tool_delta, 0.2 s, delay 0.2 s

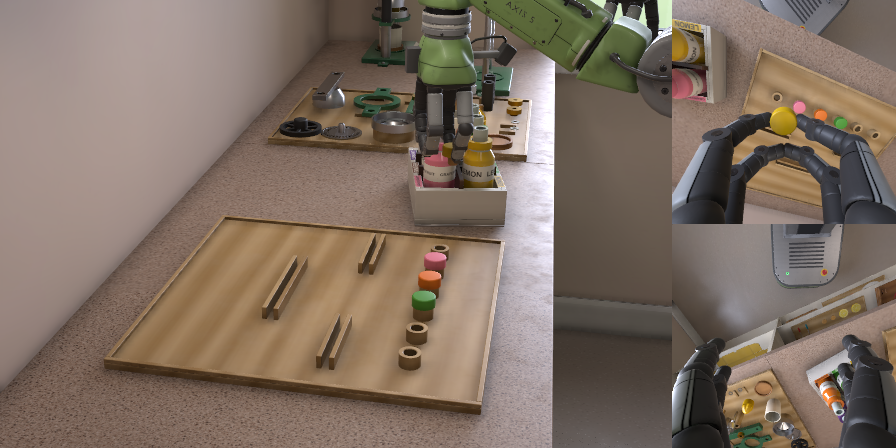R 444 371 1484, 0 100 0, -57 0 -82, 126, tips 18 -74 147, 18 74 147, -18 74 147, -18 -74 147. L 135 419 1196, 0 100 -1, 14 -1 -99, 20, tips 18 18 145, 18 -19 145, -18 -4 139, -18 5 140. Base. Camera 591, 0 40 92, 100 0 0

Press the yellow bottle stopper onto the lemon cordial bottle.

R500500500 L543408463501501511485t501457470i500557451m500539465r500459464 B500500500
